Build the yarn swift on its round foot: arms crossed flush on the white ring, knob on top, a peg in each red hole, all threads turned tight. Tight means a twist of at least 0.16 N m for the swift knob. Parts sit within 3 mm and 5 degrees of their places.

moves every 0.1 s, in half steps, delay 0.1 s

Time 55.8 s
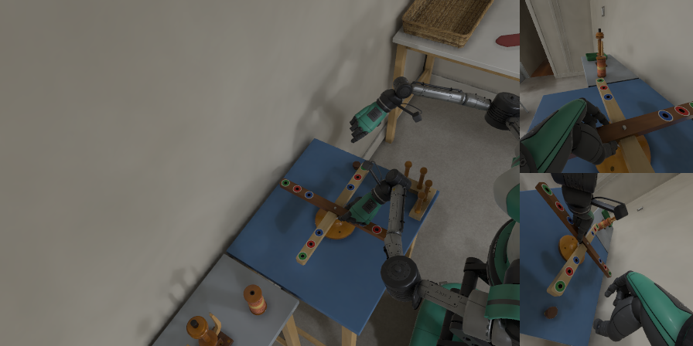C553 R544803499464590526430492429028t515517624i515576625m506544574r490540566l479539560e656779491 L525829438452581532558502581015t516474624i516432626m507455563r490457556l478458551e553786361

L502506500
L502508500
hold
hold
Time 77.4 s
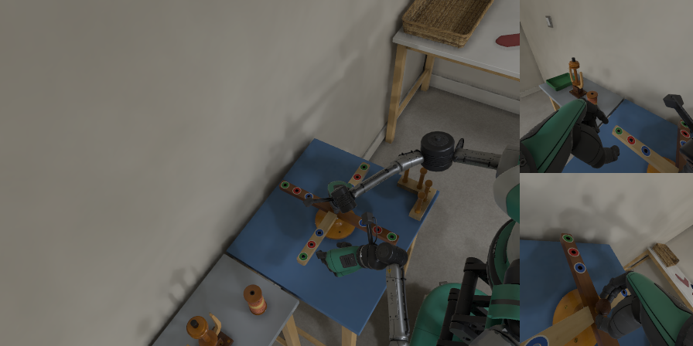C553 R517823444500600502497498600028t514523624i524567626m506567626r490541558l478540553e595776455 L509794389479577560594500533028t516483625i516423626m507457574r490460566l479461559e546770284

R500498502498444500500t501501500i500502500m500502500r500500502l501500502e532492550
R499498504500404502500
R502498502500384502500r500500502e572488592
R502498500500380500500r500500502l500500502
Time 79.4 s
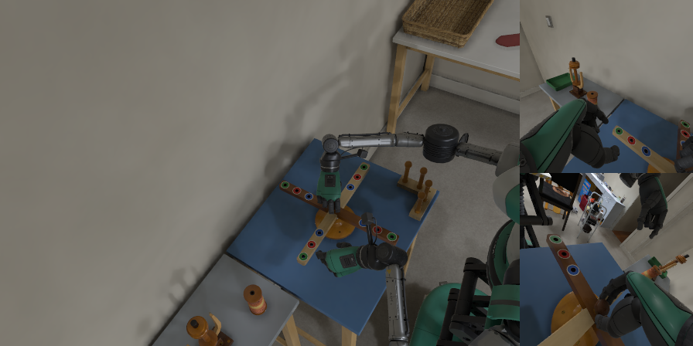C553 R517823444500600501482501402024t516524625i524563625m506563625r490540566l479539559e600775463 L509794389479577561594500533028t516483625i516423626m507457574r490460566l479461559e546770284

R502498502500602500500t502518495r500500497
R500498500502604500500r500500497l501501498
R500498500502602500500t503516496i498491498l501501498
R500498500502598502500r500500497l501501498
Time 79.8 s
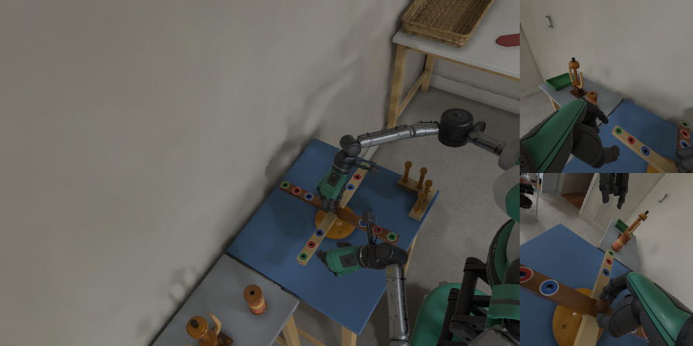C553 R517823444501600502426502433022t514527624i524564625m506563625r490540562l479540556e615776477 L509794389479577560594500533028t516483625i516423626m507457574r490460566l479461559e546770284

R500500500500598502500r500500497l500500498
R500500500500600500500
R500500500500604500500t503517495r500501498l500500498
R500500500502610500500
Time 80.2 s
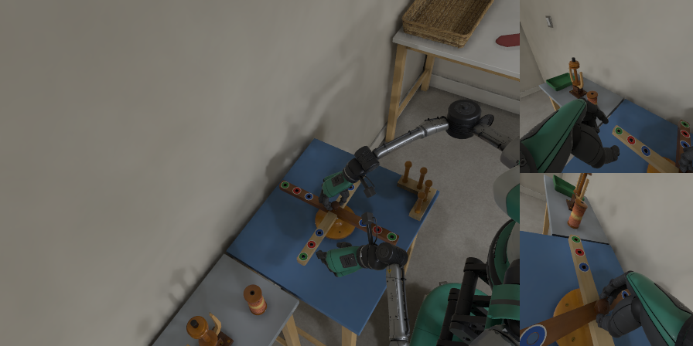C553 R518823444500600501400500494022t514527624i524564626m506563625r491540559l479540554e619772481 L509794389479577560594500533028t516483625i516423626m507457574r490460566l479461559e546770284

R500500500502618500500
R500502498502622498500t504517495r499501499l500501499
R500502498500622498500
R498502498500622498500e421504413
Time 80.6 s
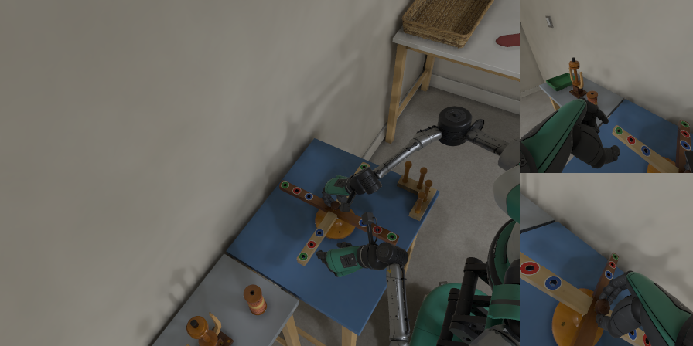C553 R518823444499600501426499567022t514527624i524564626m506563625r490541557l479541552e610773473 L509794389479577560594500533028t516483625i516423626m507457574r490460566l479461559e546770284

R500502498500612498500t503513497i499495498m500495498
R501502496501580496500t501504500i500499500m500499500
R498502498501534496500t501500500i500501500m500501500
R498502500500466498500t501499500i500501500m500501500
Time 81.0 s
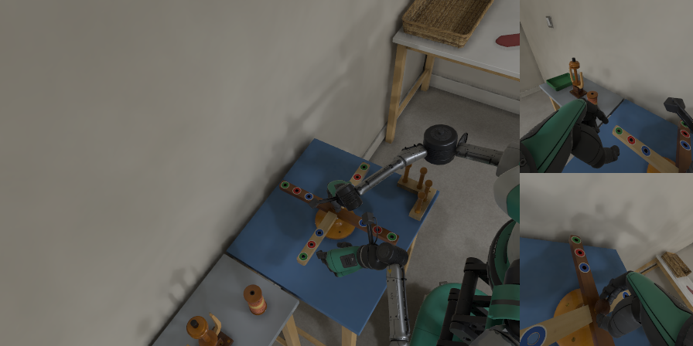C553 R518823444499600501489499599022t514526624i524564625m506563625r490541557l478541552e597774458 L509794389479577560594500533028t516483625i516423626m507457574r490460566l479461559e546770284

R500500500500412498500t501498500i500502500m500501500e548490568
R502500500500386500500t500497500i500503500m500501500
R502498500500382500500t500497500i500503500m500502500
R502500500498380500500e573494569
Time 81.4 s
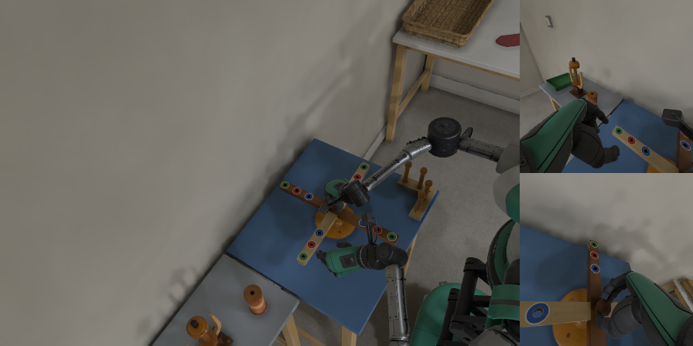C553 R517823444500600502447499585027t514524624i524567626m506566625r490541557l478541552e604773467 L509794389479577561594500533028t516483625i516423626m507457574r490460566l479461559e546770284

R500498500498380498500t501500500i500503500m500503500r500500503l501498502
R500496502498386500500t500501500i500502500r500499504l500499503
R500498500498390502500t500502500l500499503e539494527
R500498502498396502500t500501500r500499506
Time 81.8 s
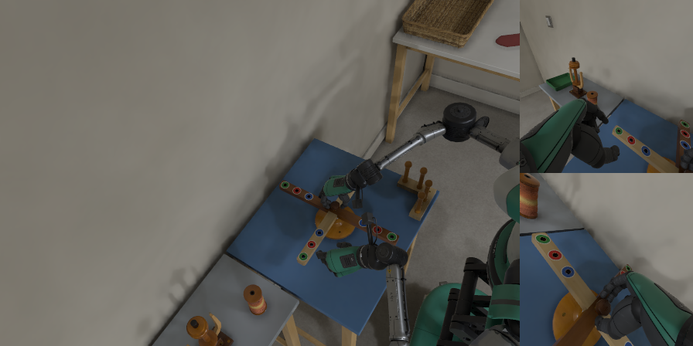C553 R518823444501600502402501519032t515522624i524570626m506569625r490541559l479540554e617773479 L509794389479577561594500533028t516483625i516423626m507457574r490460566l479461559e546770284

R498496502498400502500l500500502
R500498500498402500500r500500504
R498498500498402500500l500500502
R500498500498400502500t500503500i500497500m500498500r500500501l501499504
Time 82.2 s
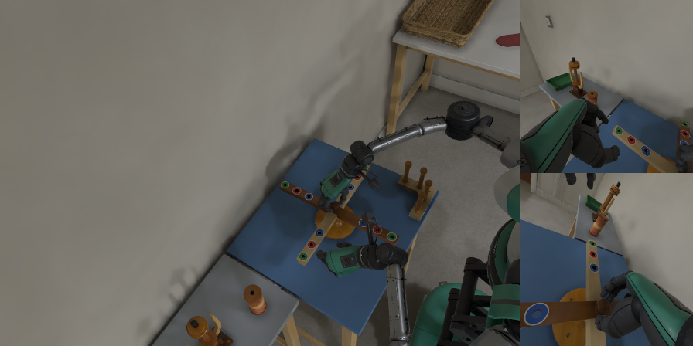C553 R518823444500600502413501452031t515523624i524570626m506569625r490540565l478540556e618774480 L509794389479577560594500533028t516483625i516423626m507457574r490460566l479461559e546770284

R500498498498398502500t500505500i500494500m500495500l501499503
R500500498498396502500t500505500i500494500
R500500498498414500500t500501500i500494500m500495500
R501500496500444500500i500499500m501498500
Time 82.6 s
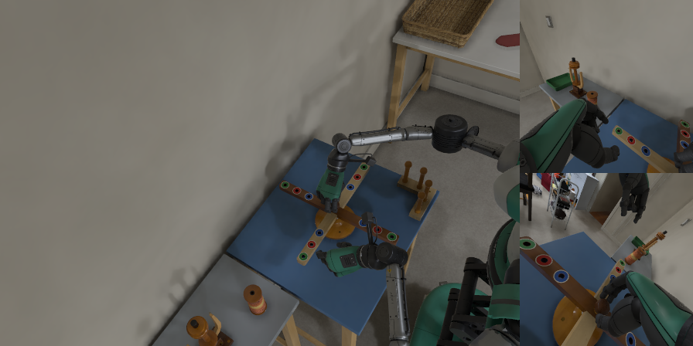C553 R517823444500600501464501407025t515526625i524566626m506566625r490540566l479539559e606776469 L509794389479577560594500533028t516483625i516423626m507457574r490460566l479461559e546770284

R500500500502496500500t500509498i499496499m500498499e496490499
R500500502504550499500t501517496i499495498m500496498r500500497l500500498
R502500502502586498500t501521494i499491497m500494497l501500497
R502498500500600500500t502518495m500493497r500500497
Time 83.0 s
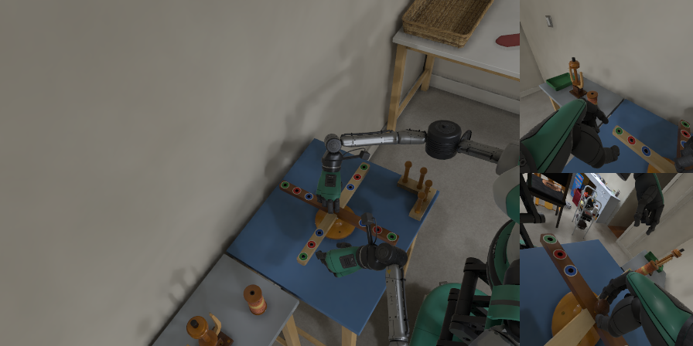C553 R517823444500600502472502404023t515526625i524564626m506564625r490540565l479539559e603775467 L509794389479577561594500533028t516483625i516423626m507457574r490460566l479461559e546770284

R500498500500602500500t503518495i498489497m500492497r500500497l501501497
R500500500502600500500r500500497e554474545
R500500500502598500500t504518495l500500498
R500500500500596502500i498490497r500500497l500500498
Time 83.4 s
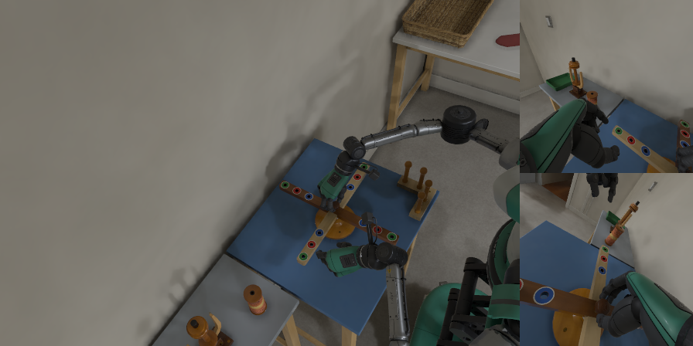C553 R517823444501600502417502444022t514527624i524564626m506563625r490540561l479540555e617774479 L509794389479577560594500533028t516483625i516423626m507457574r490460566l479461559e546770284

R500500500500598500500e500490500
R500500500502600500500t504518495r500501497l500501498
R500502500502608500500
R500502500502616500500
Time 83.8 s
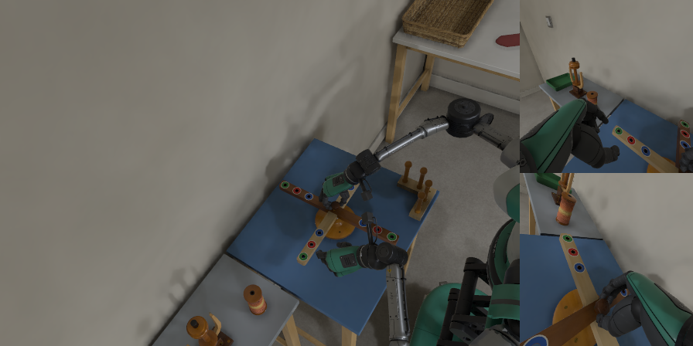C553 R518823444500600501400500507022t514527624i524564626m506563625r490540558l479540553e619771480 L509794389479577560594500533028t516483625i516423626m507457574r490460566l479461559e546770284

R500502500500620498500t504518495r500501499l500501499e432498446
R500502498500622498500
R498502498502622498500
R498502498502620498500t504516496i498491497m499494498r500501499
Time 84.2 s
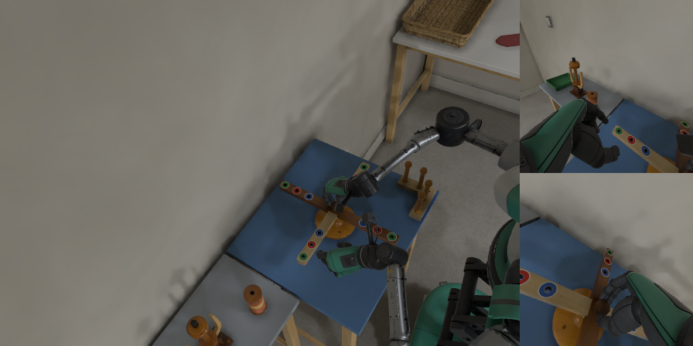C553 R518823444499600500436500577022t514527624i524564626m506563625r490541557l478541552e607771471 L509794389479577560594500533028t516483625i516423626m507457574r490460566l479461559e546770284

R501502496501592496500t502507499i499497499m500497499e443506422
R501502496501554496500t501500500i500501500m501500500r500499500
R500502498500524498500t501499500i500501500m501501500r500499501
Rt501498500i500501500m500501500
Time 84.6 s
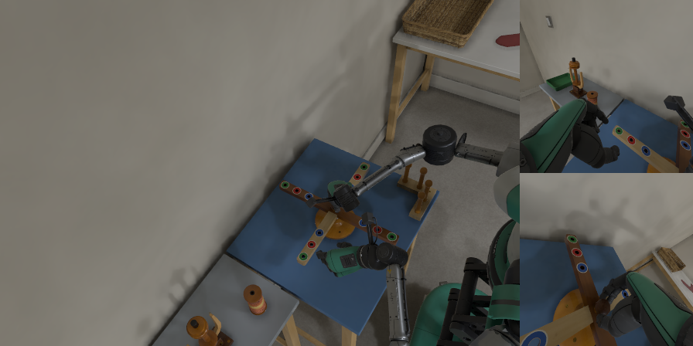C553 R517823444499600501493499600023t513526625i524565626m506564625r490542556l478542551e596772457 L509794389479577560594500533028t516483625i516423626m507457574r490460566l479461559e546770284

Rt501498500i500502500m500502500
Rt500496500i500504500m500503500
Rt500497500
Rt500499500m500502499
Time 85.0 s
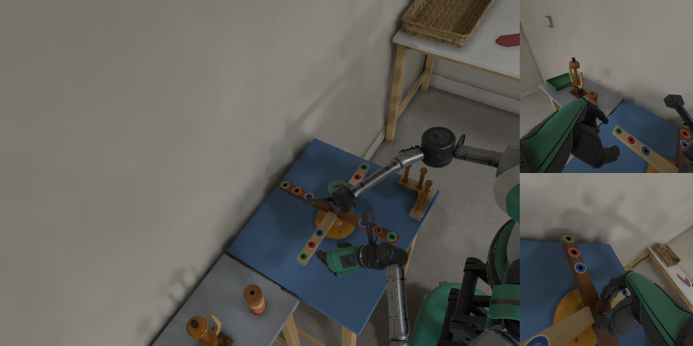C553 R517823444499600501497499600029t514523625i524567626m507567625r490541557l478542551e595772456 L509794389479577560594500533028t516483625i516423626m507457574r490460566l479461559e546770284

R500500500500482500500i500501500r500500501l500499501
R500498502500440500500t501501500i500501500m500501500r500499503l501498503
R501498504500402500500t501501500r500499506l501497503e556488580
R502498502500384500500t501501500l500499505
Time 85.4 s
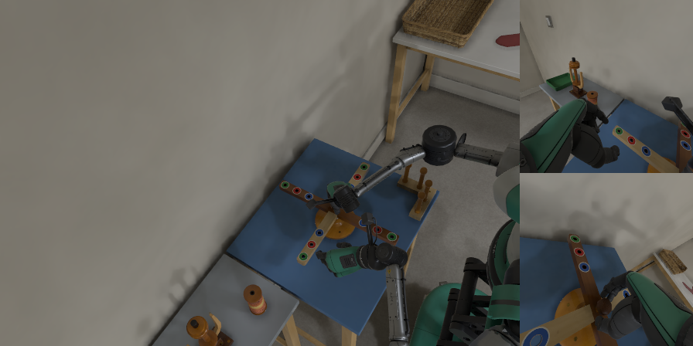C553 R517823444500600501480499598032t514522625i524570626m507569624r491540558l478540553e598772460 L509794389479577561594500533028t516483625i516423626m507457574r490460566l479461559e546770284

R502498500500380500500r500500503l500500504
R500496500498378500500r500500502e575494568
R500496500498382500500r500500502l500500502
R500496500498390502500l500500502
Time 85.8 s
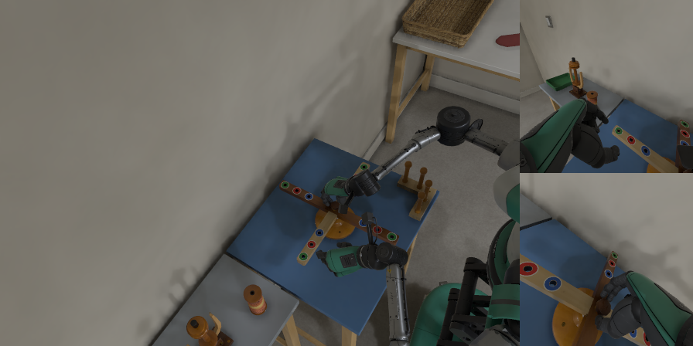C553 R518824444501600502415500552032t515523625i524570626m507570625r491540563l479539558e612771475 L509794389479577561594500533028t516483625i516423626m507457574r490460566l479461559e546770284

R500498500498396502500r499500502e534496524
R498498502498400502500
R498496502498404502500
R500496500498406502500r500501500
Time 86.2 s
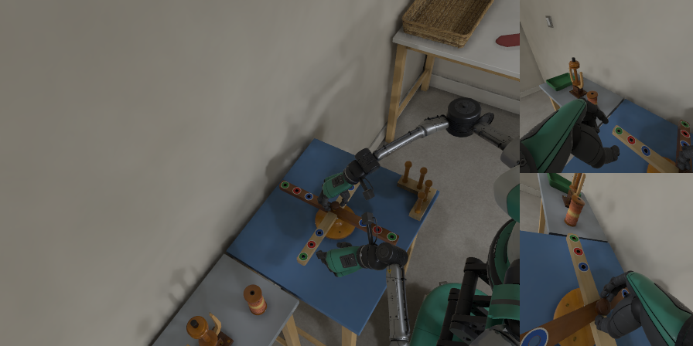C553 R518823444501600502402501482032t515523625i524570626m507569625r490540566l478539560e619770481 L509794389479577560594500533028t516483625i516423626m507457574r490460566l479461559e546770284

R500496500498404502500
R500498500498400502500t500503500i500497500m500498501
R500500498498396502500t500506500i500494500m500496501e430508444
R498500498498396500500i500494500m500495500
